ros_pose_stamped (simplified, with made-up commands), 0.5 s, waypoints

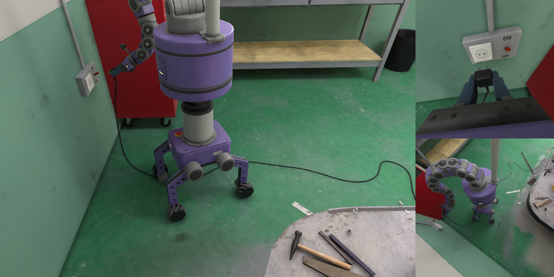R 342 -421 238, 81 -31 -50, -36 -93 0, 35. Base. Camera 387 1138 906, -28 -73 -62, -93 37 -2
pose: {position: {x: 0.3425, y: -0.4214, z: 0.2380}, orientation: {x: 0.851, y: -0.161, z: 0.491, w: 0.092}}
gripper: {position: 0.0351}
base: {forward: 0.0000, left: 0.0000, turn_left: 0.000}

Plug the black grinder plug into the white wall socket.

pose: {position: {x: 0.4106, y: -0.4418, z: 0.1932}, orientation: {x: 0.854, y: -0.164, z: 0.485, w: 0.097}}
gripper: {position: 0.0255}
